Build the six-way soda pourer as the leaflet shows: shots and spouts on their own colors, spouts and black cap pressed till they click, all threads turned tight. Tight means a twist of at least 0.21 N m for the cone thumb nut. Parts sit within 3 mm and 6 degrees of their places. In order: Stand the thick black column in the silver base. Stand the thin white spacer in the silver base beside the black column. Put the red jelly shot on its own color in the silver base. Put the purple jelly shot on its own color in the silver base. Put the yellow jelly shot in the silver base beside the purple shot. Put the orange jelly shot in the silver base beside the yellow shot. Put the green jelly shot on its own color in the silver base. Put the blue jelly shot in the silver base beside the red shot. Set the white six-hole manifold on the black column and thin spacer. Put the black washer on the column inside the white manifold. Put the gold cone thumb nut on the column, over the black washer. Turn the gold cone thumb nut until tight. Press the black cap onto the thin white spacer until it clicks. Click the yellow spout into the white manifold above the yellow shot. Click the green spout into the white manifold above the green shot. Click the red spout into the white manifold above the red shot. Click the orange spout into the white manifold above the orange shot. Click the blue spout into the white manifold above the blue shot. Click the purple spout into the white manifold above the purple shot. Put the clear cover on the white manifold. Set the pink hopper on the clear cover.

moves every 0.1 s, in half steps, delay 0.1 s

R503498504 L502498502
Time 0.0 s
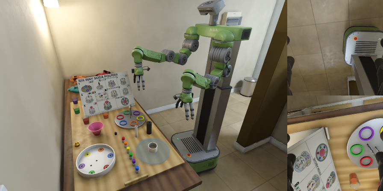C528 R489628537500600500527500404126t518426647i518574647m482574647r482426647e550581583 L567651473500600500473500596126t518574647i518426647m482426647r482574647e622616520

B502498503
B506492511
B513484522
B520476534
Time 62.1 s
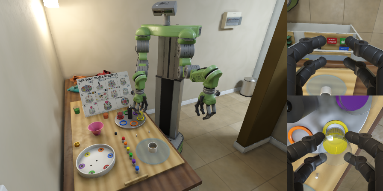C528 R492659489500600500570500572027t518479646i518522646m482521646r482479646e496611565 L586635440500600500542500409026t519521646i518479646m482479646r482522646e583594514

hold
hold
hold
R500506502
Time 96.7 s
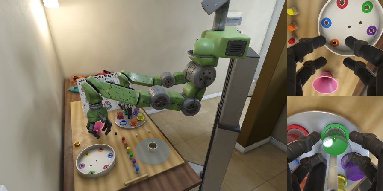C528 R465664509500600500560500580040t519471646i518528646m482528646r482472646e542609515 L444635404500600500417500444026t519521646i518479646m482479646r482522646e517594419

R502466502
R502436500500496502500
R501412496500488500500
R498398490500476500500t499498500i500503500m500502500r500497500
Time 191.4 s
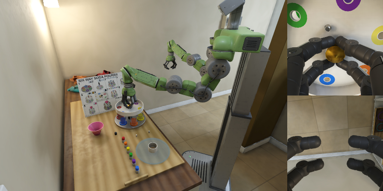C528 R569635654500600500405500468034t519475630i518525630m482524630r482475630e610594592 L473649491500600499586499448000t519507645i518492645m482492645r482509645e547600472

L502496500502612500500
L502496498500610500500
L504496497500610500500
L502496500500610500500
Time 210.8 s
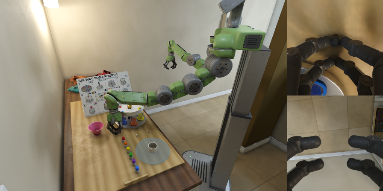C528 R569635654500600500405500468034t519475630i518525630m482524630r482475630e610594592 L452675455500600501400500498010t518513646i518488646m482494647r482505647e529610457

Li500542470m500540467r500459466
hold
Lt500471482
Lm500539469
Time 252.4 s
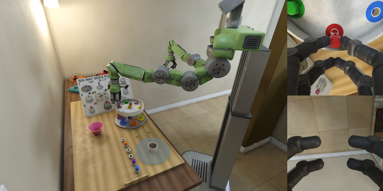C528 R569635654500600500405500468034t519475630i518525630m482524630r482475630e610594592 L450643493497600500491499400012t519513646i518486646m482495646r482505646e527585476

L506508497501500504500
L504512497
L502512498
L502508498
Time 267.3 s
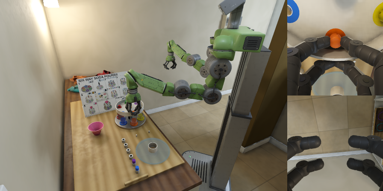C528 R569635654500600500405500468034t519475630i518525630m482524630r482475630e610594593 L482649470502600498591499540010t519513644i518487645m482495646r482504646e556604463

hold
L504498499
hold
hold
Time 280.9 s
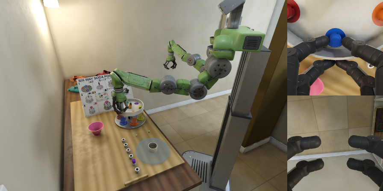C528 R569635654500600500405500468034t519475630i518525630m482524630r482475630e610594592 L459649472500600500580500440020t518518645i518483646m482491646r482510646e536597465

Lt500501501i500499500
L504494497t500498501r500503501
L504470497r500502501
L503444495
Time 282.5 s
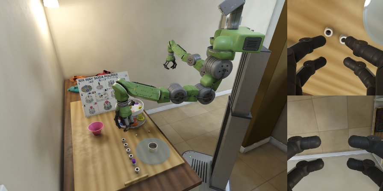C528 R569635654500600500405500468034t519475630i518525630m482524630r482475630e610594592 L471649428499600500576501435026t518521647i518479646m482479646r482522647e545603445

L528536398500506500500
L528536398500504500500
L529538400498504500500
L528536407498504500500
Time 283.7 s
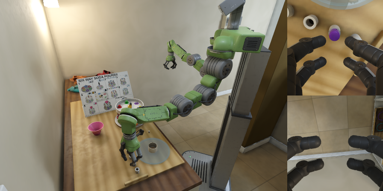C528 R569635654500600500405500468034t519475630i518525630m482524630r482475630e610594592 L482665388500600500572500430026t518521647i518479646m482479646r482522647e548611427

L502520502
L500536502
L502526500
L502508500
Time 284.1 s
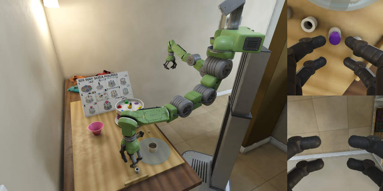C528 R569635654500600500405500468034t519475630i518525630m482524630r482475630e610594592 L482669388500600500572500430026t518521647i518479646m482479646r482522647e548612427

hold
Lt500497500i500502500m500502500r500497500
Lt500494500i500504500m500504500r500495500
Li500504500r500495500
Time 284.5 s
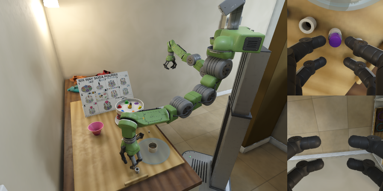C528 R569635654500600500405500468034t519475630i518525630m482524630r482475630e610594592 L482670388500600500572500430024t518519647i518480646m482479646r482520647e549613427

Lt500494500i500504500m500504500r500495500
Lt500495500i500504500m500504500r500495500
Lt500497500i500505500m500504500r500495500
Lt500500499i500499500m500504500r500495500
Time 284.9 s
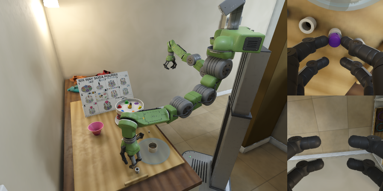C528 R569635654500600500405500468034t519475630i518525630m482524630r482475630e610594592 L482670388500600500572500430015t518514647i518483647m482484646r482515647e549613427

Li500499500m500504500r500495500
Lm500504500r500494499
Lm500504501r500494500
Lm500504500r500495500
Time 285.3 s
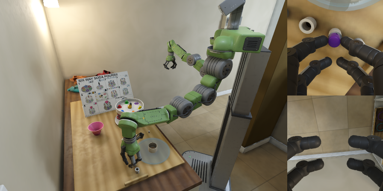C528 R569635654500600500405500468034t519475630i518525630m482524630r482475630e610594592 L482670388500600500572500430016t518514646i518482647m482489646r482508646e549613428

Lm500505500
Li500502499m500502499r500499499
Lt500488495i500520492m500518491r500482490
Lt500476487i500535480m500533478r500467477
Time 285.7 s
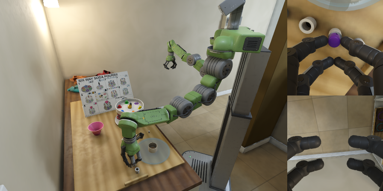C528 R569635654500600500405500468034t519475630i518525630m482524630r482475630e610594592 L482670388500600500572500430016t518514646i518482647m482492647r482506647e549613428

Lt500469481i500543471m500541467r500459466
Lm500540468r500460467
Li500541473m500540469r500461468
hold
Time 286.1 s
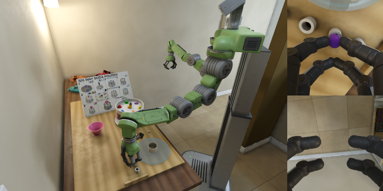C528 R569635654500600500405500468034t519475630i518525630m482524630r482475630e610594592 L482670388500600500572500430010t518512645i518486645m482494645r482503645e549613428

hold
L502470502
L501442504500502500500
L499428518500514500500
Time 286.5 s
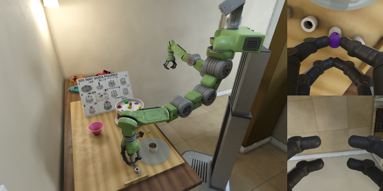C528 R569635654500600500405500468034t519475630i518525630m482524630r482475630e610594592 L482666388500600500572500430010t518512645i518485645m482494645r482503645e549612428

L496428537500526500500
L490442564500544500500
L486458589500562498500
L486466601502572498500
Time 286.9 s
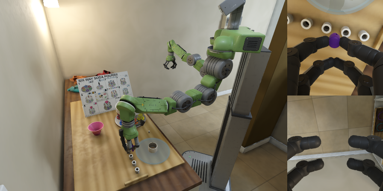C528 R569635654500600500405500468034t519475630i518525630m482524630r482475630e610594592 L480653399499600500552500414010t518512645i518485645m482494645r482503645e548607431

L488468603502574500500
L490470603502574500500
Re498502502 L492468604502572500500e501480546
L496468602500572500500
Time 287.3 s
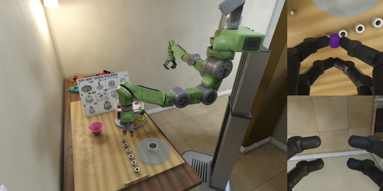C528 R569635654500600500405500468034t519475630i518525630m482524630r482475630e610594592 L477646424500600500493500400010t518512645i518485645m482494645r482503645e549605444

L498468604500574500500
L502470603502574498500
L502468603502574498500
L506470602502572500500
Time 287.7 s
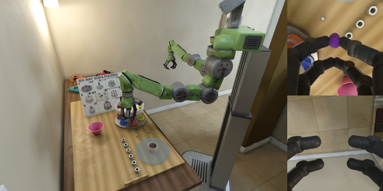C528 R569635654500600500405500468034t519475630i518525630m482524630r482475630e610594592 L477639446500600499441499419010t518512645i518485645m482494645r482503645e549602454

L508470600502572500500
L510472600500572500500
L514474601500574500500
L516480603502574498500
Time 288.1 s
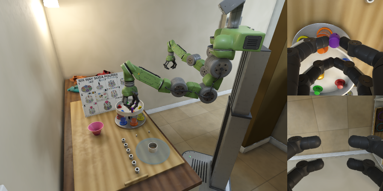C528 R569635654500600500405500468034t519475630i518525630m482524630r482475630e610594592 L478634466499600499410499456010t518512645i518485645m482494645r482503645e550599461

L518488602502574498500
L520490602502574500500
L524492601502574500500
L526496599502572500500
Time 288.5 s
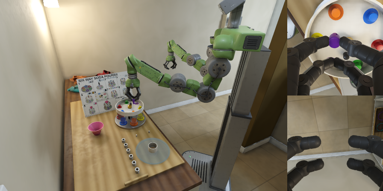C528 R569635654500600500405500468034t519475630i518525630m482524630r482475630e610594592 L482631489500600500401500511010t518512645i518485645m482494645r482503645e551596470

L527502595502570500500
L524522575500556500500
L518542552500540502500
L510554527502522500500
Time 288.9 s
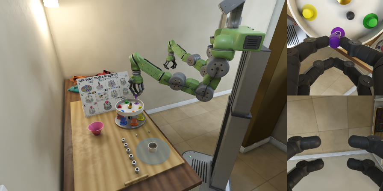C528 R569635655500600500405500468034t519475630i518525630m482524630r482475630e610594592 L487636509500600499418500557010t518512645i518485645m482494645r482503645e553601480

L505550507
L502530498
hold
Le513458492
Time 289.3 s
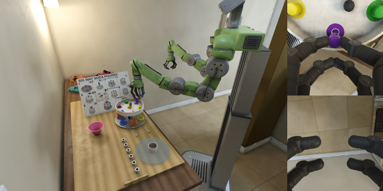C528 R569635654500600500405500468034t519475630i518525630m482524630r482475630e610594592 L487643510500600500420501560010t518512645i518485645m482494645r482503645e553606480

Le513458494
Le513458494
Le513458494
L501500496
L501500494
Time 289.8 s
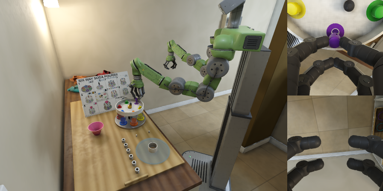C528 R569635654500600500405500468034t519475630i518525630m482524630r482475630e610594592 L487642510500600500420500560010t518512645i518485645m482494645r482503645e553606480

hold
hold
hold
L500502500
L500506500
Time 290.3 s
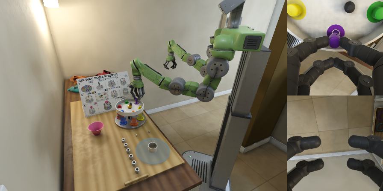C528 R569635654500600500405500468034t519475630i518525630m482524630r482475630e610594592 L487643510500600500420500560010t518512645i518485645m482494645r482503645e553607480

L500508498
L502512498e500506500
L502512498e500504498
L502510498e500504498
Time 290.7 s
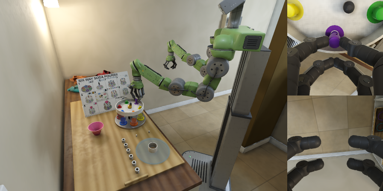C528 R569635654500600500405500468034t519475630i518525630m482524630r482475630e610594592 L487645510500600500420500560010t518512645i518485645m482494645r482503645e553608480

L502506498e498502498
Le498500500
hold
hold
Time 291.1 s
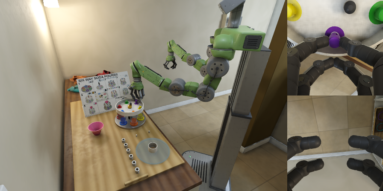C528 R569635654500600500405500468034t519475630i518525630m482524630r482475630e610594592 L487646510500600500420500560010t518512645i518485645m482494645r482503645e554608480

L501512496t500465476i500548463m500545459r500455458e500506498
L501526496t500464474i500549461m500547457r500454455e502510498
L502530498m500547456e504514497
L502528498e504514499
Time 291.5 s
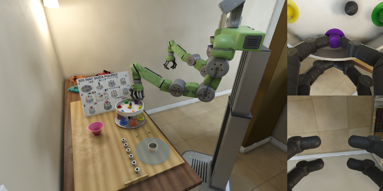C528 R569635654500600500405500468034t519475630i518525630m482524630r482475630e610594592 L487649510500600500420500560010t518511644i518485645m482494645r482503645e554609479

L504538497t501465476i500550461e506522497
L504546497
L501546496
L501542496
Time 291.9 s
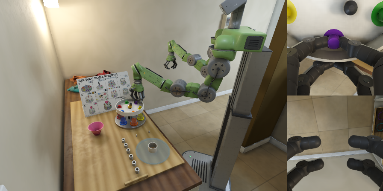C528 R570635654500600500405500468034t519475630i518525630m482524630r482475630e610594593 L487650510497600499420498560010t519510644i518485644m482494645r482503645e554610480

L501530496503500493500
L501516496
L501504496
L501494496
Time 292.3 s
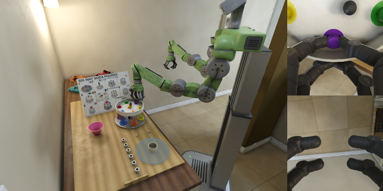C528 R569635654500600500405500468034t519475630i518525630m482524630r482475630e610594593 L487650510499600499420499560010t519510644i518485644m482494645r482503645e554610480

L503492495
hold
hold
hold
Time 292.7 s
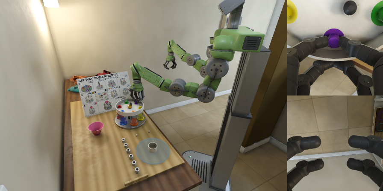C528 R569635655500600500405500468034t519475630i518525630m482524630r482475630e610594593 L487650510501600500420500560010t519511644i518485645m482494645r482503645e554609479

Lt500472483i500541473m500539470r500462469
Lt500490495i500516494m500516492r500485492
Lt500501500i500500501m500500501r500500501
L502496498i500499500m500499500r500501500
Lt500501499i500499499m500499499r500501499
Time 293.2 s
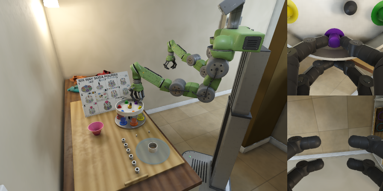C528 R569635654500600500405500468034t519475630i518525630m482524630r482475630e610594592 L487649510500600500420500560015t519514645i518483646m482492646r482505646e554608479

Lt500501499i500499499m500499499r500501499
Lt500503499i500497499m500498499r500502499
Lt500502500
Li500498500m500498500r500502500
Lt500501501i500499501m500493501r500509501
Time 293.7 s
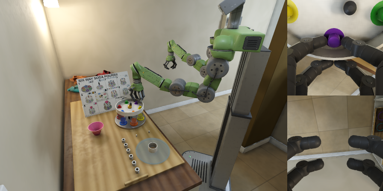C528 R569635654500600500405500468034t519475630i518525630m482524630r482475630e610594592 L487649510500600500420500560020t519516644i518480645m482490645r482507645e554608479

L502496498t500501501i500500501m500492501r500511501
L502472498t500502502i500502501
L501444496
L498432486500498500500r500503501
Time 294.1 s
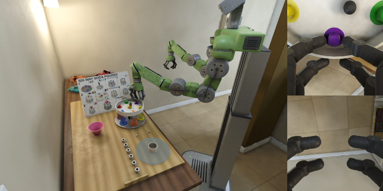C528 R569635654500600500405500468034t519475630i518525630m482524630r482475630e610594592 L487647510500600500420500560022t519518646i518480646m482483646r482516646e554607479

L491436471500494500500t500504500i500497500m500496500r500505500
L483458446500486500500t500509500i500491500m500490500r500510500
L477484419500478500500t500513500i500487500m500487500r500513500
L476502401500472500500
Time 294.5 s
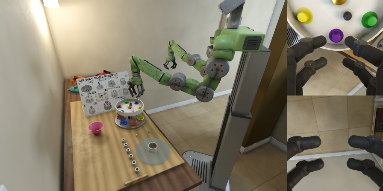C528 R569635655500600500405500468034t519475630i518525630m482524630r482475630e610594592 L485634504500600500417500556029t519523646i518478646m482478646r482522646e553597477

Re498502502 L479508392500470500500e497486456
L485510391500470500500
L493508390500470500500
L503512390498468500500
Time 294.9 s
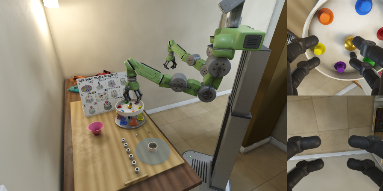C528 R569634654500600500405500468034t519475630i518525630m482524630r482475630e610594593 L480635482500600501407500536048t519532647i518468646m482468646r482532646e552595468

L509510393498468500500
L520520396498468500500
L526528399498468500500
L533538404500468500500
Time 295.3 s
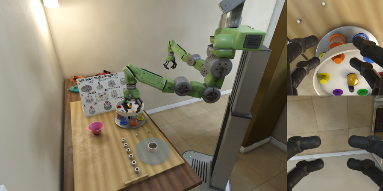C528 R569635654500600500405500468034t519475630i518525630m482524630r482475630e610595593 L482640456500600500400500510049t519532647i518468646m482468646r482532646e557599457

L540542409500470500500
L549546413498472500500
Re498498500 L554544417498472500500e537548478
L558544420500472500500
